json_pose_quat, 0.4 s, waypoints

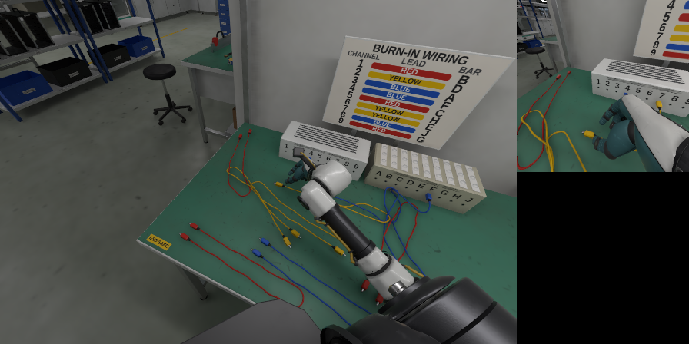R 482 -354 896, 42 38 -83, 67 -74 0, 12, tips 15 27 124, 15 66 126, 7 44 74, -10 40 66, -21 39 59. Base. Head -25 44. Camera 86 -39 1435, 62 -30 -73, -42 -91 2
{"arm": {"position": [0.482, -0.354, 0.896], "rotation": [0.105, -0.892, -0.343, -0.275], "gripper": 0.012, "thumb": [0.015, 0.027, 0.124], "index": [0.015, 0.066, 0.126], "middle": [0.007, 0.044, 0.074], "ring": [-0.010, 0.040, 0.066], "little": [-0.021, 0.039, 0.059]}, "base": [0.000, 0.000, 0.000], "head": [-0.437, 0.769]}

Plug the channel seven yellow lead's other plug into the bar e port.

{"arm": {"position": [0.511, -0.339, 0.833], "rotation": [0.106, -0.890, -0.334, -0.290], "thumb": [0.015, 0.026, 0.124], "middle": [0.007, 0.044, 0.073], "ring": [-0.010, 0.041, 0.065]}, "head": [-0.435, 0.769]}
